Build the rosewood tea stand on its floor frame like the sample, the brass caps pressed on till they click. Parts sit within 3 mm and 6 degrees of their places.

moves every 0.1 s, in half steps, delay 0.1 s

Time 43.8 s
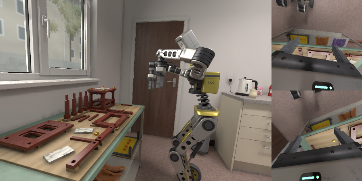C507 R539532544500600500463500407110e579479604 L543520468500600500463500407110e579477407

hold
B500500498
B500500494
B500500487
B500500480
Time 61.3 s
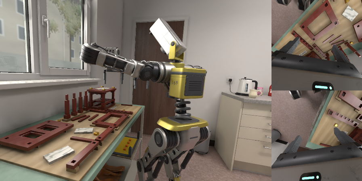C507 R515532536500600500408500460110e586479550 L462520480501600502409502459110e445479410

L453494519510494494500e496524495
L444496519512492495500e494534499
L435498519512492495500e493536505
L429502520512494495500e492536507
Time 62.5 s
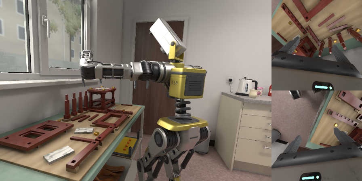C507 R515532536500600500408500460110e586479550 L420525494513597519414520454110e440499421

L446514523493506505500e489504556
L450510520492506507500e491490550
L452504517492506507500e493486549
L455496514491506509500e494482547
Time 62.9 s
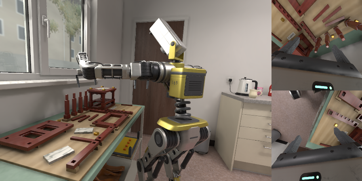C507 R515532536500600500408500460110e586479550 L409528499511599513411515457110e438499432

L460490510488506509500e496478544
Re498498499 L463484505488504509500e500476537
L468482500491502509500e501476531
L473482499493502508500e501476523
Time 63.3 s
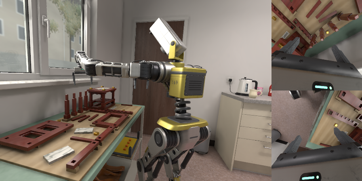C507 R515532536500600500408500460110e586478550 L400526500505600505409507459110e438495442

L478482499493502508500
L483484497494502506500
L489488499495500504500
L494494499
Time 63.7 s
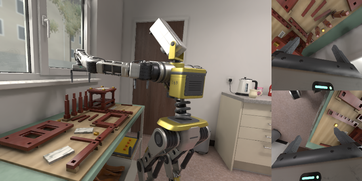C507 R515532536500600500408500460110e586478550 L396522500501600501408501460110e438491446

hold
hold
R506488501 L500492500500504500460
R515474502 L500488500497510501460
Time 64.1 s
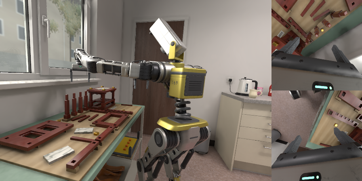C507 R516532536500600500408500460110e586478550 L395522500500600500408500460110e438490447

R540470506500502500500 L501500498493524501460
R568474513500504500500 L499520497488540500460
R597480520500506500500 L500540496486554501500
R616484521500506500500 L500552496484562500500
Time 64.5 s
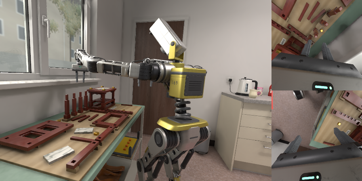C507 R526526537500600500407500462110e594476552 L395523499499600494402498481034e438490449

R625492522498508499500 L498556495483558497500e502508501
R628496521498508499500 L499550497486546497500e501508503
R630500522498508499500 L499538497492530498500
R630504522501506498500 L500528500497516498500
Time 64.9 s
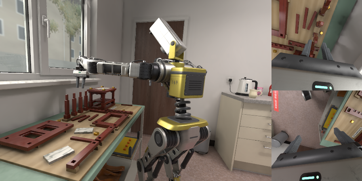C507 R553524542499600500405499467110e620476555 L395534499496599484402499520034e438493449

R629506524501506498500 L500514500498506499500
R629506524499508497500 L500504500
R629510524498508499500
R627512523498506499500
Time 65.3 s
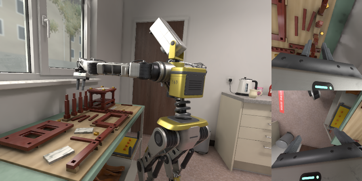C507 R580526546499600500404500472110e648481548 L395537498496598483403500525034e438494450

R623512522499506497500 L500500500
R615512520501506498500
R599514519501506498500
R579514514
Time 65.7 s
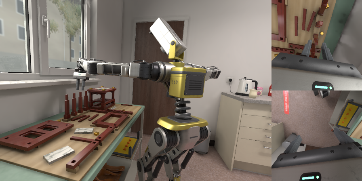C507 R606528550499600500403499477110e671489531 L395537498496598483403500524034e438494450

R554512510499504497500
R534512505
R517508503
R505502503500500500500
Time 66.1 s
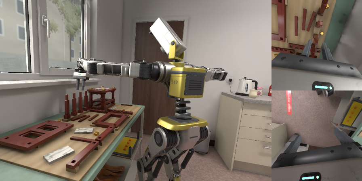C507 R616531552500600500402500479110e678493521 L395537498496598483403500524034e438494449

hold
hold
L500510500
L500526500
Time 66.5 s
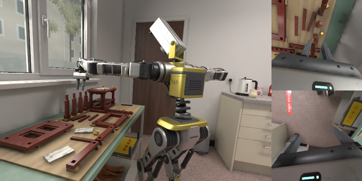C507 R616531552500600500402500479110e679493520 L395537498496598483403500524034e438494449

L500554500
L500576500
L500580500
L500570500
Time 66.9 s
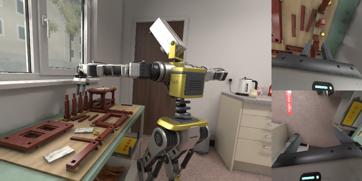C507 R616531552500600500402500479110e679493520 L395550498496598483403500524034e438498449

L500550500
L500530500
L500514500
hold
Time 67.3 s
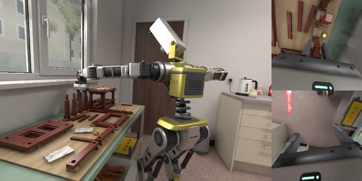C507 R616531552500600500402500479110e679493520 L395559498496598483403500524034e439502449

hold
hold
L500498500500502500466
hold
L500500500
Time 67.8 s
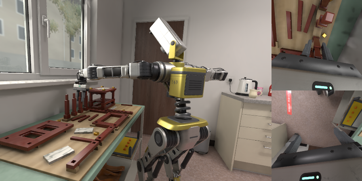C507 R616531552500600500402500479110e679493520 L395559498496598483403500525020e439502449

hold
L500492500
L500478500
L507464499
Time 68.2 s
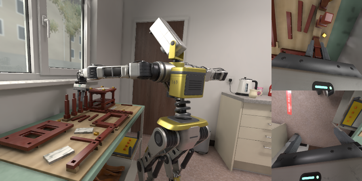C507 R616531552500600500402500479110e679493520 L395558498496598483403500525019e439502449

L519458499
L545460498
L575464496
L601470495e497486448
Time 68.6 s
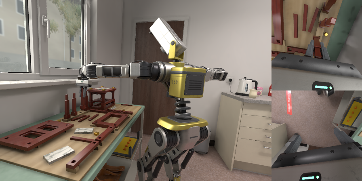C507 R616531552500600500402500479110e679493520 L402550498495598483403500525019e438500445

L619478495
R500500500 L629486494
L632490493
L630494492
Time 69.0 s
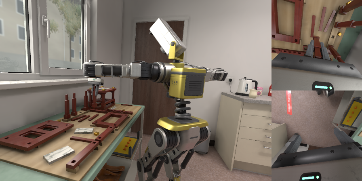C507 R616531552500600500402500479110e679493520 L430545496495598483403499525019e438498434

L632498493
L632502493
L633506496
L630510497e498504540
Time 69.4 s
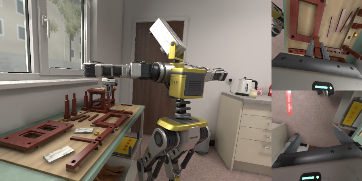C507 R616531552500600500402500479110e679493520 L454545495495598483403499525019e438498434

L625514494e499502547
L610518495
L591524498
L564526497
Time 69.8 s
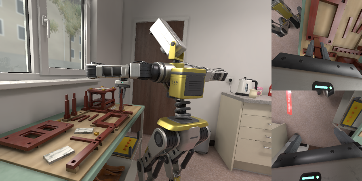C507 R616531552500600500402500479110e679494520 L479548493495598483403499525019e438499444

L536526497
L516520500
hold
hold
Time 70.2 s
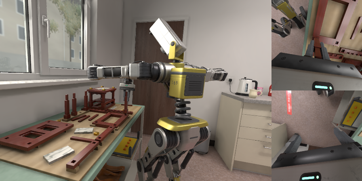C507 R616531552500600500402500479110e679494520 L485553493496598483403500525019e439502450

L500500500
hold
L499502502
L499506502
L499510502
L499512502
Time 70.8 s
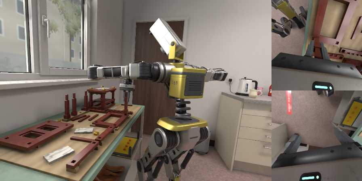C507 R616531552500600500402500479110e679494520 L485554493496598483403500525019e439503450

L499512502
L500516500
L500514500499500502500
L500510500
